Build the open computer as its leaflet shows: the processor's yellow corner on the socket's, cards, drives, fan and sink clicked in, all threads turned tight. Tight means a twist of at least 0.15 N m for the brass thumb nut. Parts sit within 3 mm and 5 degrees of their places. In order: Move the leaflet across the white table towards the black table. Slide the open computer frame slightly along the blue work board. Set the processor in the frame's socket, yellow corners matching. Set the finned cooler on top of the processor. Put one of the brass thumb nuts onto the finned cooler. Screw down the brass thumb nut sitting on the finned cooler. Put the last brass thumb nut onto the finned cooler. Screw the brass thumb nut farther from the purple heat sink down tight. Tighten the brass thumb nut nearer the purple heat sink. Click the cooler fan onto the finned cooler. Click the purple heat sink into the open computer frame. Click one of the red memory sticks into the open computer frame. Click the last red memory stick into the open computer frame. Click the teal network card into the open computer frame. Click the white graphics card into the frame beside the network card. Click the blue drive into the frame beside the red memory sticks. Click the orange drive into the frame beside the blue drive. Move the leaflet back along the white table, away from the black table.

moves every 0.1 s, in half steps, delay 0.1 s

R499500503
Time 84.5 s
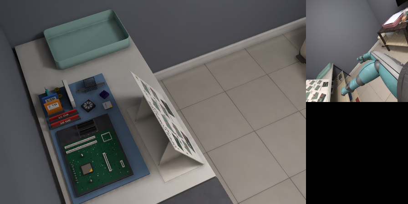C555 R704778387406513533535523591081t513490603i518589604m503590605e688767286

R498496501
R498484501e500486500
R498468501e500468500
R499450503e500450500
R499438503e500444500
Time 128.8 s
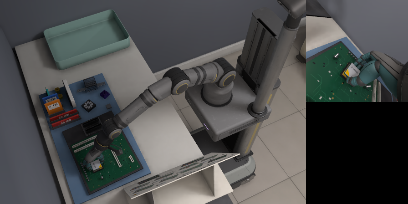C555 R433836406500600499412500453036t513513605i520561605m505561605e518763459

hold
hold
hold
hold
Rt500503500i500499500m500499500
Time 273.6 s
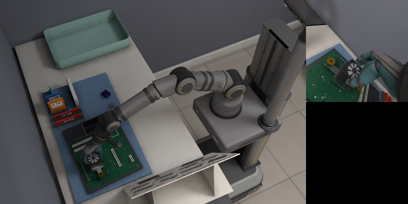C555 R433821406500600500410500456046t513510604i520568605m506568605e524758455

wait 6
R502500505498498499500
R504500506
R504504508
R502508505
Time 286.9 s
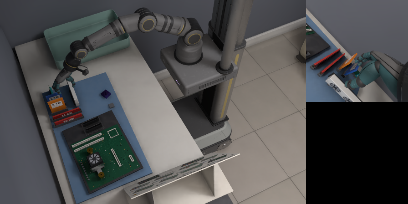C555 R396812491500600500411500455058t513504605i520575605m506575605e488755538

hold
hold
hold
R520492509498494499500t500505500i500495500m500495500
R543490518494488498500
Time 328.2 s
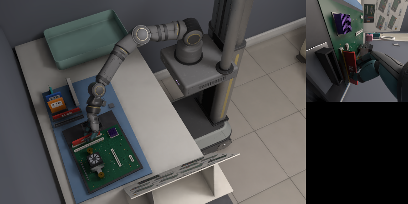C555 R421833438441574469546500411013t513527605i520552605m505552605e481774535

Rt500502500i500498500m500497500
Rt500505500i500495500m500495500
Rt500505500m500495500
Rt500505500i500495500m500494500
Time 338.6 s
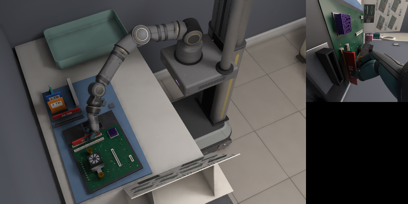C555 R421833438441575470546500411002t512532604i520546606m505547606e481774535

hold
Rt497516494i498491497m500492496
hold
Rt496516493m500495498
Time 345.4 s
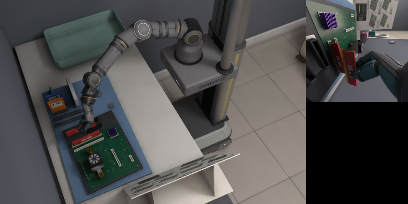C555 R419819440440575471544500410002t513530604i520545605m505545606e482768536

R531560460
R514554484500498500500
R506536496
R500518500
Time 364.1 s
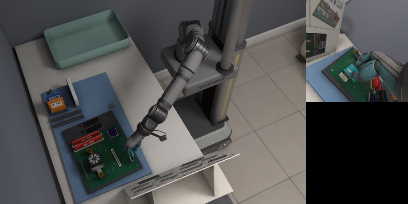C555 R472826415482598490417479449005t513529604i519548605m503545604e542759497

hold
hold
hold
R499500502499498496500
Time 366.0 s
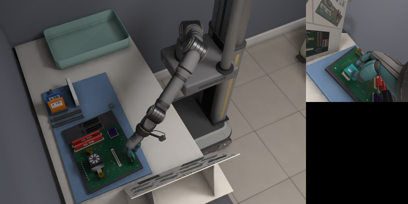C555 R472829415486598489417482447003t512530604i519547605m505546605e539759497

R497536501
R497542501t508543468i496477488m498477485
R497542501
hold
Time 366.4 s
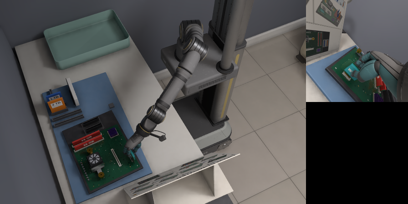C555 R472830415486598488417481447003t512531603i519547605m505546604e540760496

hold
R496520501
R496502501
R496496499
R498494499
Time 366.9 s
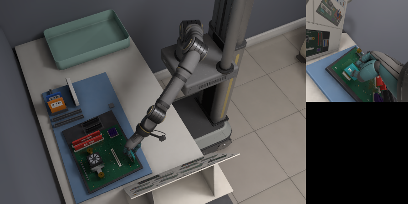C555 R472830415486598489417482447003t513531604i519547605m505546605e539759497

hold
hold
hold
Rt507539474i497480489m498479487
Rt505534481i497483492m498482490
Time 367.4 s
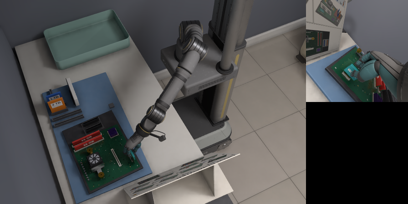C555 R472829415486598489417483447004t513530604i521547605m506546605e539759497

Rt504528486i498487494m499485492
Rt503525489i498489495m499487493
R500496500t502523490i497491496m499489494
Rt502522491i498492496
Rt503521492i498492497m502490495
Rt502519492i499493497m499491495
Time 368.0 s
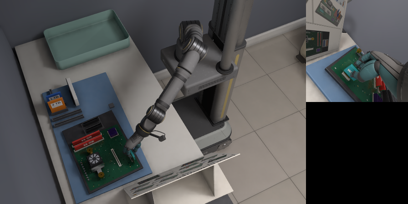C555 R472829415486599489417483447005t513529604i520547605m506546605e539759497

Rt502519493m498491496
hold
Rt502518493
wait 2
Rt501509497i499497499m500496498
Rt500499500i500499500m500499500
Ri500501500m500501500
Rt500499500i500502500m500502500
R499498502t500499500i500502500m500502500
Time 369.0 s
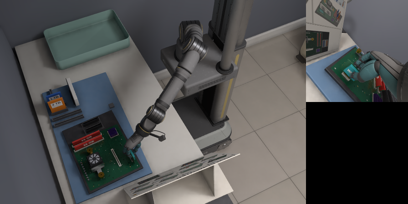C555 R472829415486598489417483447009t513527605i520549605m504547606e539759497

Rt500498500i500503500m500503500
Rt500493500i500508500m500510500
Rt500489499i500513500m500514499
Ri500510500m501511499
Rt500495500
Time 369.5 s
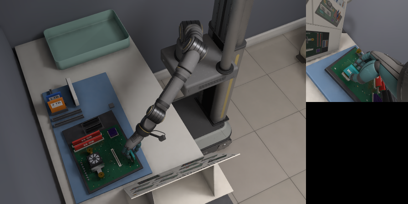C555 R472829415486598489417483447023t512521605i520557605m504557606e539759497

Rm501502500
hold
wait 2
R499484502
R497458501
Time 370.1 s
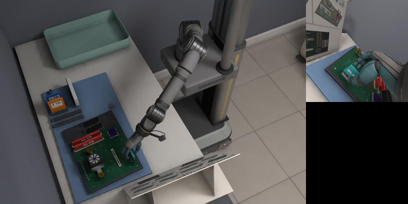C555 R472829415486598489417483447034t512516605i520562605m505562605e539759497

R482438521497502497500
R454434556494502494500
R424446594490504488500
R401466620488506485500
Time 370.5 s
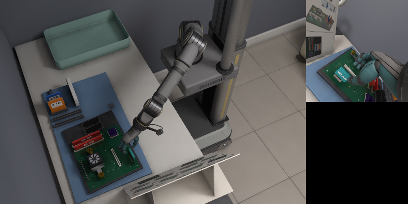C555 R466819421489598487416484448034t512516605i520562605m505562605e536750502

R390484633487506483500
R386494637487506483500
R386496637485506482500
R386496637485506484500
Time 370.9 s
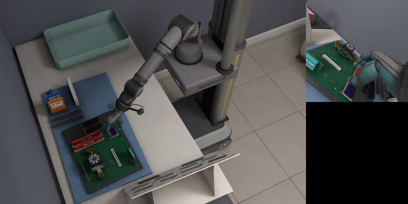C555 R451818439497598481413488452034t512516605i520562605m505562605e525742512

R386494637485506484500
R385494641485506484500
R385494641485506484500
R384494643482504485500
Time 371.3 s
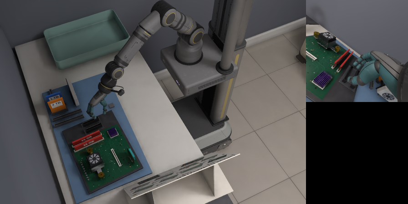C555 R433817461505596473411492455034t512516605i520562605m505562605e508738529

R383494641482504485500
R382496642482504485500
R386496639482504485500
R389500636482506485500
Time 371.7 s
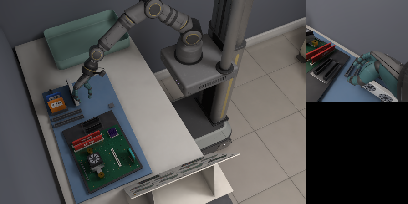C555 R415816482513593464409496458034t512516605i520562605m505562605e495743547

R399504625483504488500
R414512607487504489500
R435520579490502492500
R460526547
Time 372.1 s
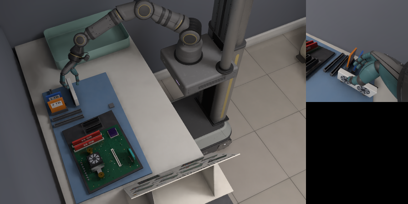C555 R399817502518588456408499460034t512516605i520562605m505562605e486754558

R479526522497502497500
hold
hold
R500502500
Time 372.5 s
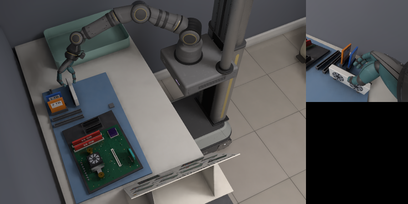C555 R395821506520587454408500461034t512516605i520562605m505562605e482761560

hold
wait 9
R501516496
R503534492
R506548489
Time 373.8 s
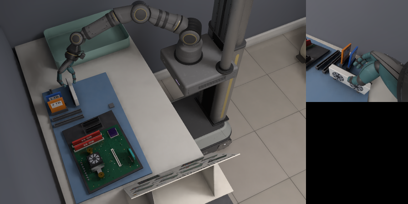C555 R395821506520587454408500461034t512516605i520562605m505562605e482761560

R504548489
R505540491
R503530492
hold
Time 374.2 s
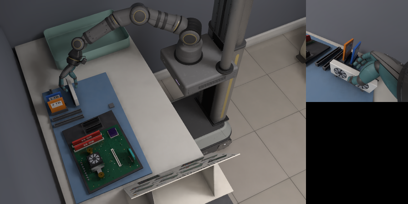C555 R396829504520587454408500461034t512516605i520562605m505562605e480764560

hold
hold
hold
Rt500504500i500498500m500497500
Rt500506500i500495500m500495500
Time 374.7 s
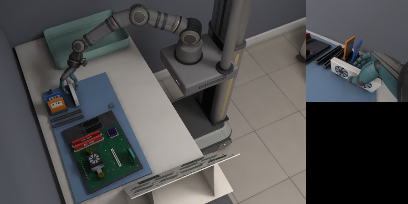C555 R396831503520587454408500461034t512516605i520562605m505562605e480765559

Rt500506500
Rt500505500i500495500m500495500
Rt500505500i500495500m500495500
Rt500504500i500495500m500495500
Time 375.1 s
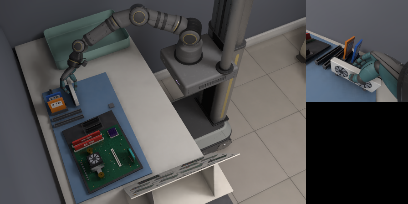C555 R396831503520587454408500461020t512523605i520556605m505556605e480765559

Rt500504500i500495500m500495500
Rt500500499i500495500m500495500
Rt501506498i499498499m500498499
Rt502516495i499495498m500495497
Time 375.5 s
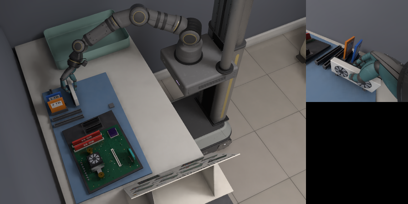C555 R396831503520587454408500461016t512523605i520552605m505552606e480765559

Rt503525491i498492496m499492495
Rt503525490i498490496m499490495
R502494501t502523491i498489496m499489495
R505470493
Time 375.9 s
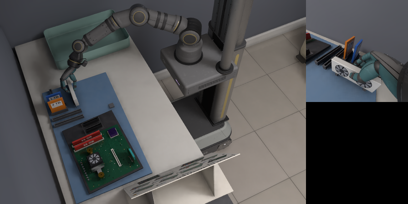C555 R396831503520587454408500461013t513527604i520553605m505553605e480765559

R514444479499498502500
R538432442
R566438405
R589452373500496500500
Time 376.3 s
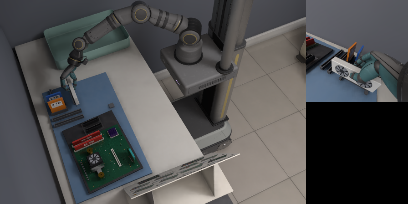C555 R399824499519587454408499460014t512526604i520553605m505552605e482760559

R599464357
R600472353501496498500
R601474351501496498500
R600476353500496500500
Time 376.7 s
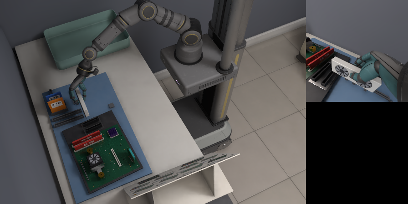C555 R415818476520587455409500459013t512527604i520553605m505552605e489750551

R602476354500496500500
R602476354500496500500
R600474353498496499500
R600474353498496499500
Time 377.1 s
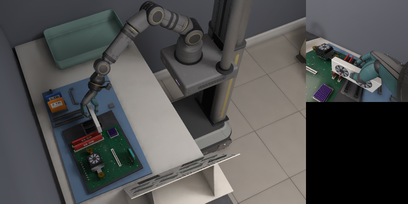C555 R431814452522587455410500457013t512527604i520553605m505552605e496745538

R599478355
R596490358500496500500
R590510369
R571540398
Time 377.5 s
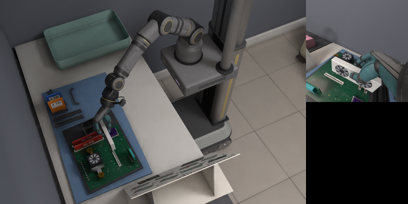C555 R447812429523586455411500455013t512527604i520553605m505552605e504745523

R550562433499498502500
R525566466
R509552486
R501532496
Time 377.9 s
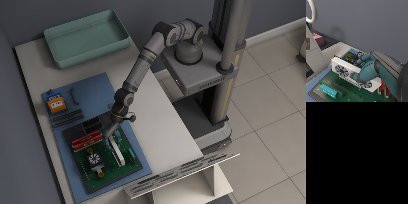C555 R456822417523587456411500454013t512527604i520553605m505552605e508752512

hold
hold
hold
hold
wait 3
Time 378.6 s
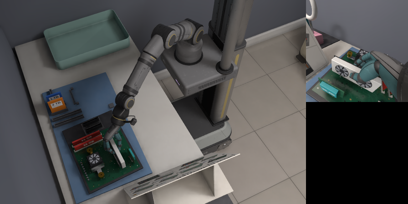C555 R456824417523587455411500454013t512527604i520553605m505552605e508753511

hold
hold
Rt501522491
R499496504
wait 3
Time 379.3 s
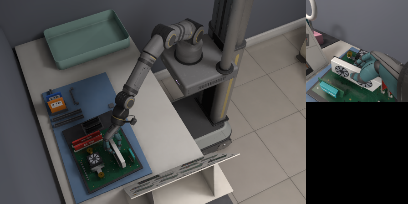C555 R456824417523587455411499454013t511527604i520552605m505553605e508753512

R502500505497500501500
R504502506495500502500
R504506506493500502500
R501508503496500501500
R499512502
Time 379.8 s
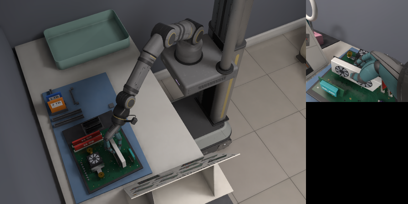C555 R456824418522586454411498454013t511527604i520552605m505553605e507752513

R499512502
R499510502
hold
hold
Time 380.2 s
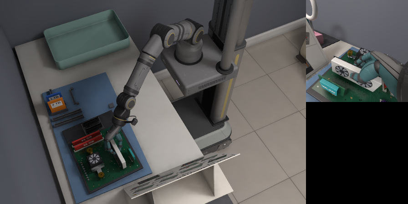C555 R456826417522585453411498454013t512526604i520552605m505552605e506753512

hold
hold
Rt505533483i498482493m500483491
R499500504t507542472i496476488m499477486
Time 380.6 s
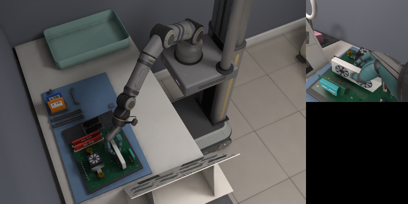C555 R456827417522586453411498454013t512527604i521552605m506552605e506753512

R499506502t507543471
R499512502t506544470i494476488m495477486
R499518502m497476486
R499526502
